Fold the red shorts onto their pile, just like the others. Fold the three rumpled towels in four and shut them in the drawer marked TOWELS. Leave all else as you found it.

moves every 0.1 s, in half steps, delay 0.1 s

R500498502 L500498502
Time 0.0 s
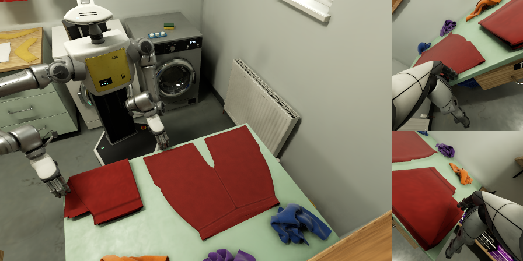C549 R365712361500600500561500421104t509490633i525612635m507613635r489613631e269648414 L454731435500600500438500579104t509510633i525388635m506387635r489387631e443744513

R500494502 L500494502
R501484504e502492498 L500486502e500486498
R501472504e502478498 L501474504e500474500
R501460504e502466498 L501462504e500462500
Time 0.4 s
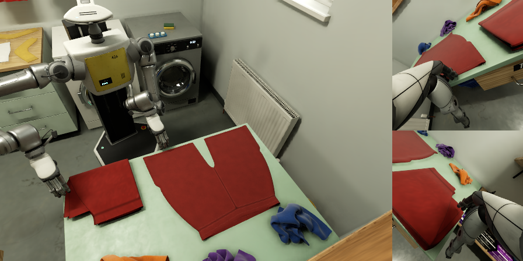C549 R365710361500600500562500421104t509490633i525612635m507613635r489613631e269647414 L454729435500600500438500579104t509510633i525388635m506387635r489387631e443743513

R500450502e502460498 L501452504e501456496
R500444502e502456500 L500444502e500450492
R498446502e502458500 L500446502e501452494
R499452504e502460498 L500452502e501454496
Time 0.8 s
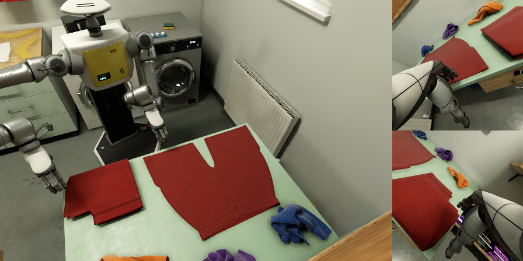C549 R365701361500600500562500421104t509490633i525612635m507613635r489613631e270638414 L455720435500600500438500579104t509510633i525388635m506387635r489387631e443735512

R501456504e502462498 L500456502e500456498
R502454502e502462498 L500456502e500456500
R500454502e502460498 L501454504e500456500
R499454504e502460498 L501454504e500456500
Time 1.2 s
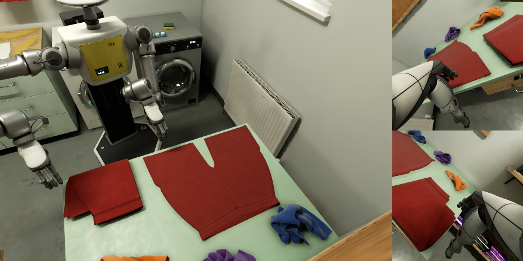C549 R365691361500600500562500421104t509490633i525612635m507613635r489613631e269629414 L455709435500600500438500579104t509510633i525388635m506387635r489387631e443725512

R501454504e502460498 L498456502e500456500
R500454502e502462498 L498458502e500456500
R500454502e502462498 L500456502e502456500
R501456504e502460498 L501454504e500456498
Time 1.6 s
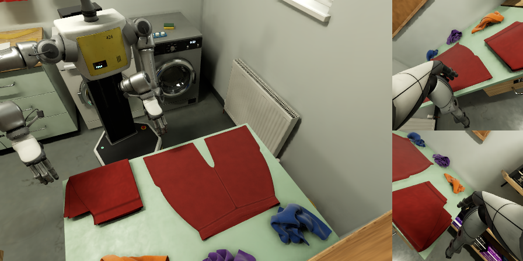C549 R365682361500600500562500421104t509490633i525612635m507613635r489613631e269619414 L454700435500600500438500579104t509510633i525388635m506387635r489387631e443716512

R501454504e502460498 L501454504e500456498
R501454504e502462498 L501456504e500456500
R499458504e502464498 L500460502e500456502
R500468502e501466496 L500468502e500460508
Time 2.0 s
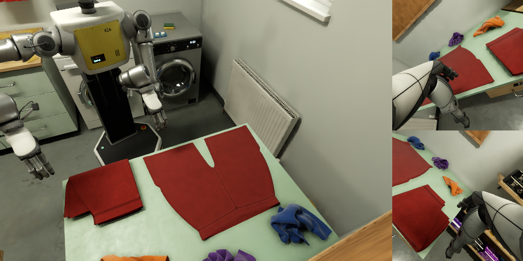C549 R365673361500600500562500421104t509490633i525612635m507613635r489613631e269610414 L454691435500600500438500579104t509510633i525388635m506387635r489387631e443707512

R500480502 L500480502e499474506
hold
hold
hold
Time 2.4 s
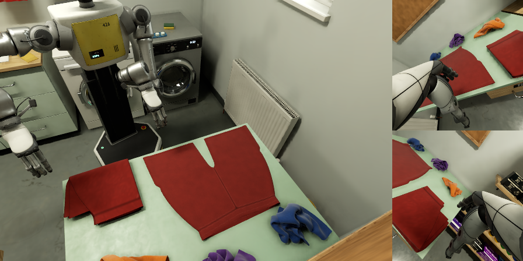C549 R365670361500600500562500421104t509490633i525612635m507613635r489613631e270605413 L454688435500600500438500579104t509510633i525388635m506387635r489387631e443702513

hold
hold
B501501499
B504505496
B508512491
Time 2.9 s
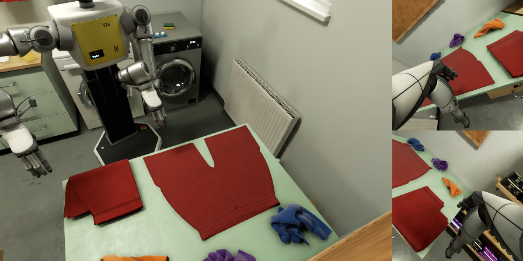C549 R365670361500600500561500421104t509490633i525612635m507613635r489613631e270605414 L454688435500600500438500579104t509510633i525388635m506387635r489387631e443702513

B513519486
B519526481
B524532476
B528538471
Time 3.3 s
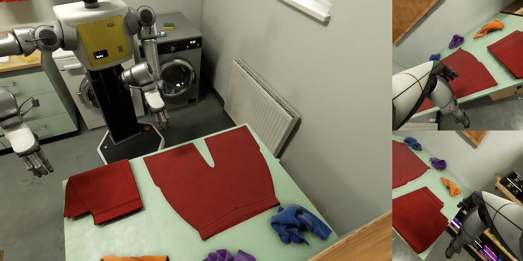C549 R367669362500600500558500419104t509490633i525612635m507613635r489613631e274605417 L459688432500600500441500581104t509510633i525388635m506387635r489387631e451702511

B532543467
B536548464
B539552460
B542554458
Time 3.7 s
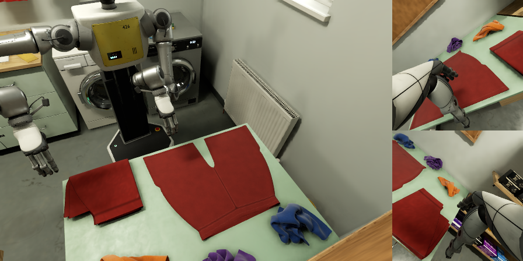C549 R372670363500600500552500415104t509490633i525612635m507613635r489613631e285605427 L469688426500600500448500585104t509510633i525388635m506387635r489387631e470702503

B544557457
B545558456
B545559455
B544558455
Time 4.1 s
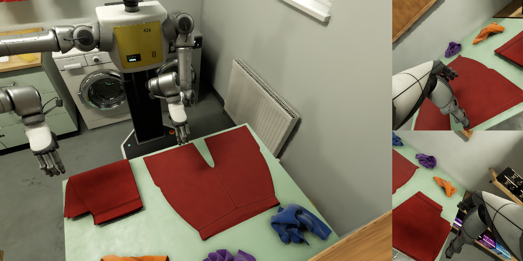C549 R380670363500600500540500408104t509490633i525612635m507613635r489613631e301605437 L486688412500600500460500592104t509510633i525388635m506387635r489387631e495702490

B543557456
B542555458
B540552460
B537549463
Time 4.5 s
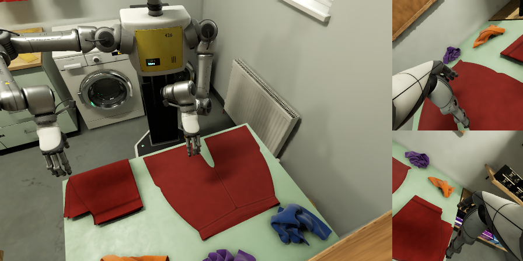C549 R388669363500600500528500404104t509490633i525612635m507613635r489613631e319605447 L499688398500600500472500596104t509510633i525388635m506387635r489387631e517702474

B533544467
B529539470
B524533475
B519526480
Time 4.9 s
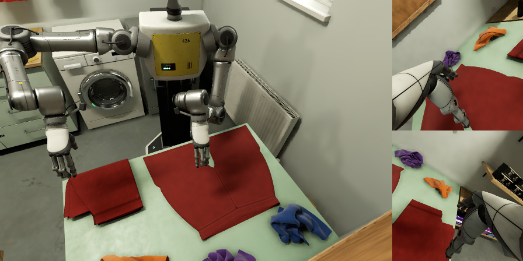C549 R394670361500600500518500402104t509490633i525612635m507613635r489613631e334605452 L508688385500600500482500598104t509510633i525388635m506387635r489387631e534702459

B514520485
B509513490
L501498504 B505506495
hold
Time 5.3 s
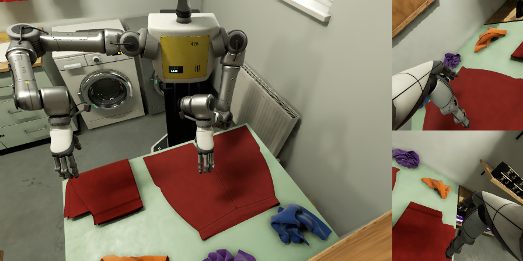C549 R397670361500600500514500401104t509490633i525612635m507613635r489613631e341605454 L511688379500600500486500599104t509510633i525388635m506387635r489387631e541702452

hold
hold
hold
hold
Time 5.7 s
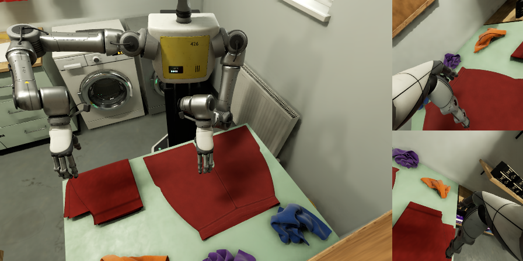C549 R396670361500600500513500401104t509490633i525612635m507613635r489613631e341605454 L511688379500600500487500599104t509510633i525388635m506387635r489387631e541702452

hold
hold
hold
L502500502
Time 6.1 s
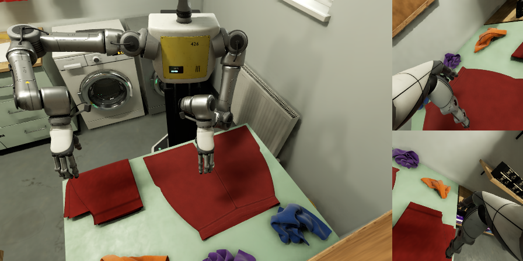C549 R397669360500600500513500401104t509490633i525612635m507613635r489613631e341605454 L512688379500600500487500599104t509510633i525388635m506387635r489387631e541702452

L504504497502506498500
L504514489503516493500
L506528480504528487500e542494486
L511542473507540484500e566492481
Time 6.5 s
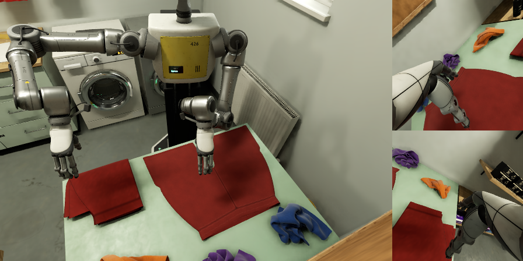C549 R397669361500600500513500401104t509490633i525612635m507613635r489613631e341605454 L512689378503600501492499600104t509510633i525388635m506387635r489387631e543702451

L520556468511552482500e581486478
L530568464513560481500e593480478
L546578464517564482500e606472477
L563582467520564486500e618460479
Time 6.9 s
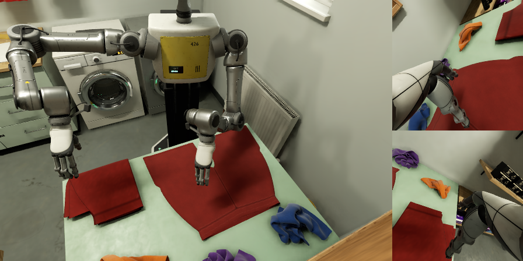C549 R397670360500600500513500401104t509490633i525612635m507613635r489613631e341605454 L516701371518598505526490596104t509510633i525388635m506387635r489387631e559699447

L584582471523564491500e627448481
L605576475522560498500e630438487
L622564480522552506500e631428493
L635546484519542513500e628416497
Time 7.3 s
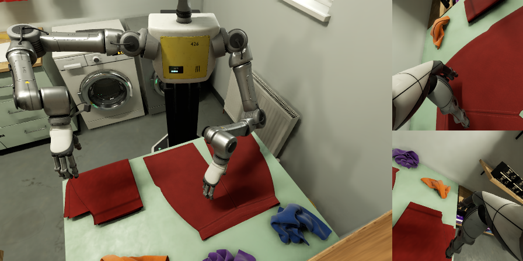C549 R397670360500600500513500401104t509490633i525612635m507613635r489613631e341605454 L532718364530595510563472572104t509510633i525388635m506387635r489387631e584689443

L644526486514532520500e621408505
L648506487507522523500e613406513
L644486488501512526500e600408519
L635474490495506525500e584412522
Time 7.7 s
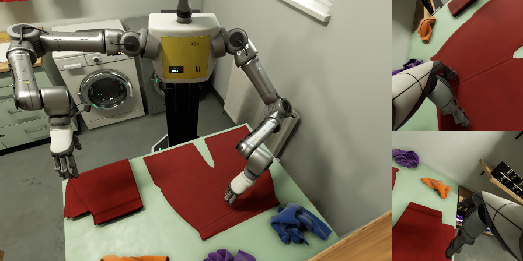C549 R397669360500600500513500401104t509490633i525612635m507613635r489613631e341605454 L556725361525596513580472552104t509510633i525388635m506387635r489387631e609671443

L624464490490500524500e570416525
L614456488488494521500e556428524
L598456489487492517500e543440522
L578460491486492513500e534448516
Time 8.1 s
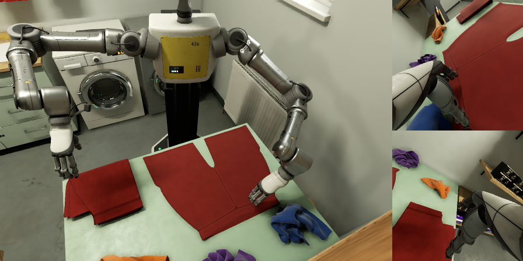C549 R397669361500600500513500401104t509490633i525612635m507613635r489613631e341605454 L585719358507599507585490551104t509510633i525388635m506387635r489387631e624654449

L556470493489494508500e521464512
L530482498495496505500e509482504
L512492500
hold
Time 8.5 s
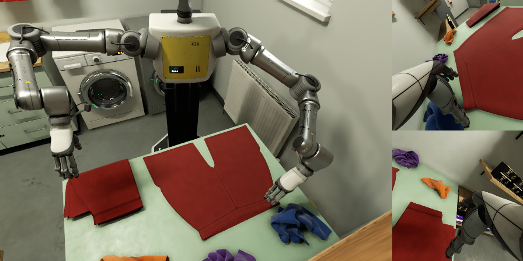C549 R397669361500600500513500401104t509490633i525612635m507613635r489613631e341605454 L597712356500600500584500555104t509510633i525388635m506387635r489387631e630646452

hold
hold
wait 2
L501496504
hold
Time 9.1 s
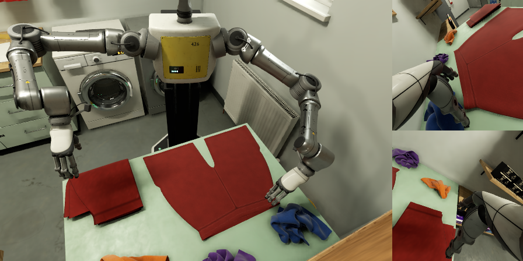C549 R397669361500600500513500401104t509490633i525612635m507613635r489613631e341605454 L597712356500600500583500555104t509510633i525388635m506387635r489387631e630646452

L501496504
hold
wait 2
R505498503500500498500
R517504505502502491500
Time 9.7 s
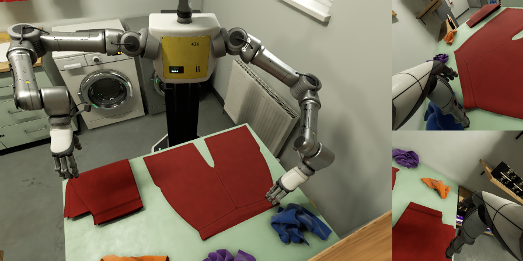C549 R397669361500600500513500401104t509490633i525612635m507613635r489613631e341605454 L597712356500600500583500555104t509510633i525388635m506387635r489387631e630645452

R540512506504504481500
R569520511510506467500e505532475
R601526517515510454500e508542466
R631526521521516441500e512556459 Le497500494
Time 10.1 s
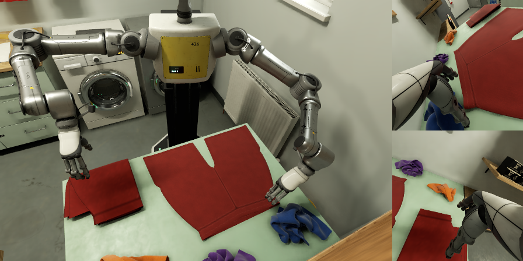C549 R405672362513599504511502401104t509490633i525612635m507613635r489613631e341608452 L597712356500600500583500555104t509510633i525388635m506387635r489387631e630646452

R656520528530520427500e515566452
R678510536541524419500e525576442
R692496544554526412500e536584434
R699482551569530407500e545588430
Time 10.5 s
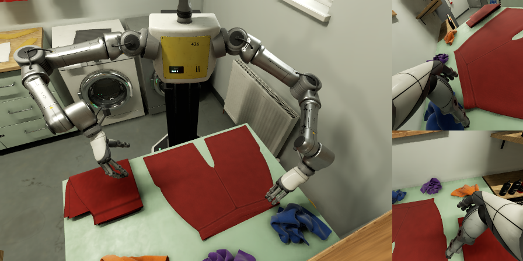C549 R438676367559579518502521402104t509490633i525612635m506613635r489613631e344620442 L597712356500600500583500555104t509510633i525388635m506387635r489387631e630645452

R703470556587532405500e558590423
R701458556603532411500e572588419
R693458558619532420500e589588415
R685466560633530431500e604584416
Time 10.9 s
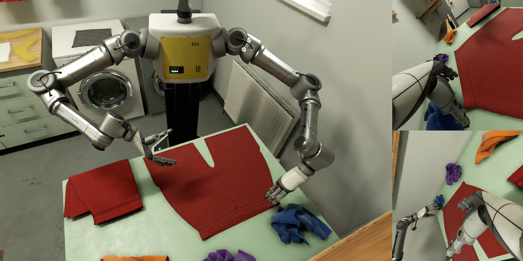C549 R486666379597501525516576436104t509490633i525612635m506613635r489613631e356637427 L597712356500600500583500555104t509510633i525388635m506387635r489387631e630645452

R677480561644526445500e618578418
R671502562653522460500e632570423
R666524565656522476500
R657546563655524492500
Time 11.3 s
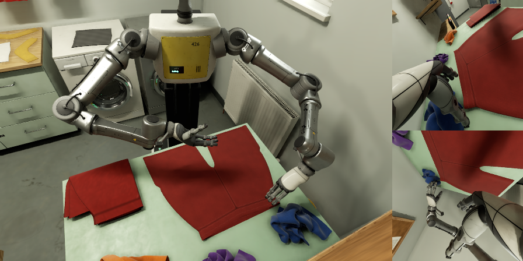C549 R523662389590460482544586525104t509490633i525612635m506613635r489613631e379653410 L597712356500600500583500555104t509510633i525388635m506387635r489387631e630645453

R648562561651528503500
R638572561645532514500e657528461
R627580565637534522500e657514469
R616582573628538530500e655506480
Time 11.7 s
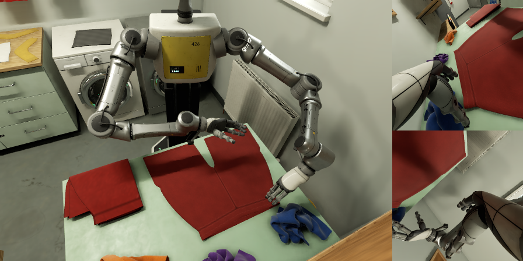C549 R554677399581506441555527579104t509490633i525612635m506613635r489613631e410663400 L597712356500600500583500555104t509510633i525388635m506387635r489387631e630645453

R602582586619540536500e649504493
R585576602607540538500e642498505
R567570613594540541500e633494513
R550562619582538543500e622492519
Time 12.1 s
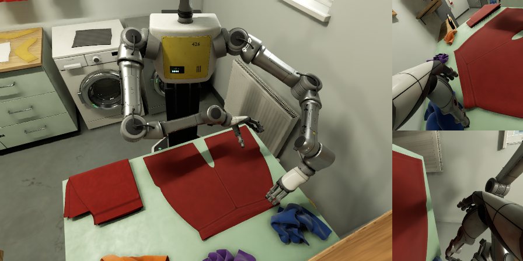C549 R572695414559563450574484566104t509490633i525612635m506613635r489613631e441665398 L598712356500600500583500555104t509510633i525388635m506387635r489387631e630645453

R534556620570536543500e611490523
R522546614557532542500e597488528
R512536602544528538500e583488529
R503526589533524532500e568488525
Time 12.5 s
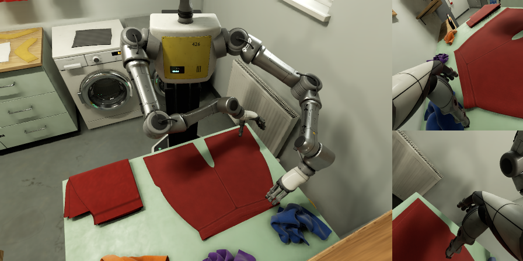C549 R579710442521596484594485531104t509490633i525612635m506613635r489613631e464664403 L598712356500600500583500555104t509510633i525388635m506387635r489387631e630645452

R498520572525520526500e553490522
R496514554518516521500e540492517
R495508536511510514500e527494513
R496502521505504507500
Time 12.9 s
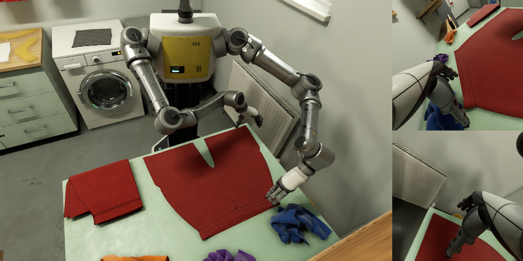C549 R579714457502600499599499516104t509490633i525612635m506613635r489613631e475662408 L597712356500600500583500555104t509510633i525388635m506387635r489387631e630645452

hold
hold
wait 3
R496496503
hold
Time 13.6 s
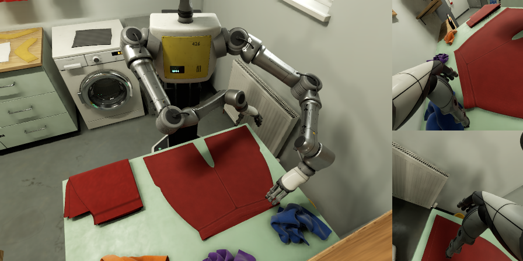C549 R578715458500600500599500515104t509490633i525612635m506613635r489613631e477662409 L597712356500600500583500555104t509510633i525388635m506387635r489387631e630645452

hold
hold
R498502502t500503501i500497501m500497500r500497500e506490497 L496502503t500497501i500503501m500503500r500503500
R499504504t501506501i500494501m500493500r500493500e509484494 L496506503t501494501i500506501m500507500r500507500
R499508504500498500500t501509500i500491500m500490500r500490500 L496510503t501491500i500510500m500510500r500510500
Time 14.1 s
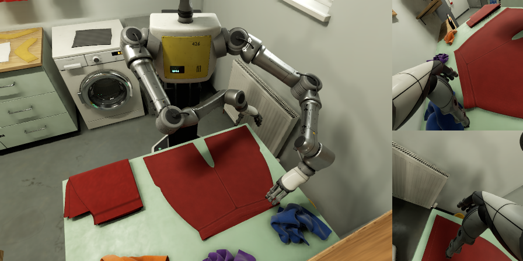C549 R578715458500600500599500515104t509490633i525612635m506612635r489613631e477662409 L597712356500600500583500555104t509510633i525388635m506388635r489387631e630645452

R501510504500496500500t502510500i500490500m500489500r500489500 L496510503500502498500t502489500i500510500m500511500r500511500
R501512504500496500500t502509500i500491499m500489500r500490500 L496512503t502491499i500509499m500511500r500511500
R499514504500496500500t502510500i500491500m500489500r500490500 L496514503498504500500t502491500i500509500m500511500r500511500
R499514504500496498500t502510500i500490500m500489500r500489500 L494516503t502490500i500510500m500511500r500511500
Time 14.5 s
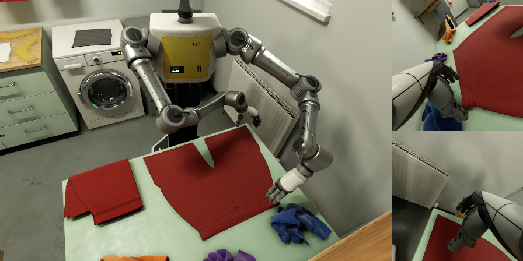C549 R579717459500600500599500517081t511502634i525600636m506599635r489600631e478661409 L597715356500600500584500554081t511497634i525401636m506401635r489400631e629647452

R501514506500496498500t502510500i500489500m500489500r500489500 L494518501500502500500t502489500i500511500m500511500r500511500
R501514506500496500500t502510500i500490500m500495500r500495500 L496518501500502498500t500499500i501500500m501500500r500505500
R499514504t501504500i500496500m500495500r500495500 L496516501500504498500t501488500i500506500m500503500r500505500
R499514504500496500500t500503500i500497500m500497500r500497500 L496514503t500500501i500502500r500501500
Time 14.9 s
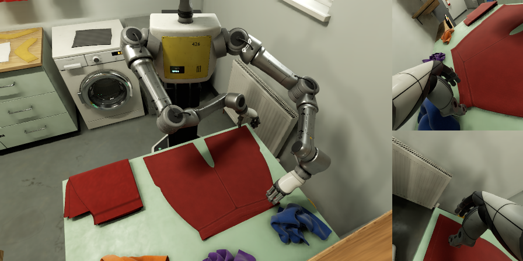C549 R579720459500600500598500520057t513514634i525587635m506587635r489587631e478662410 L597719356500600500585500553058t513487634i525412636m507413635r489413631e628649451

R501514506i500498500m500499500 L494514503500502500500t501496500i500505500m500505500r500502500
R501514506500496500500t501511499i500492499m500497499 L494516503500502500500t500495500i500504500m500502500r500501500
R499514504t500502500i500499500m500499500 L494516503500504500500t502479496i499511498m500505499
R499514504500496498500i500501500 L496516503t500499500i500501500m500501500
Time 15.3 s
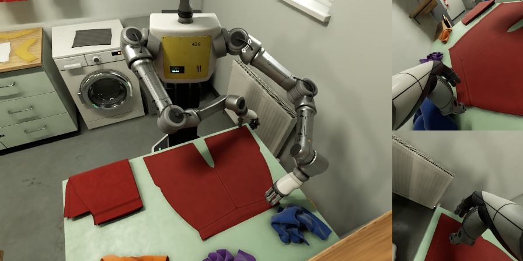C549 R580723460500600500598500522051t513517634i525584636m506585635r489585631e479663411 L596722356500600500586500551053t513484634i525414636m507414635r489415631e627651451

R501514506500496498500 L496516501t499505500m500501500
R501512506500496500500 L496514501500502498500
R501512504500496500500t500499500 L496512503
R499508504 L496510503500502500500
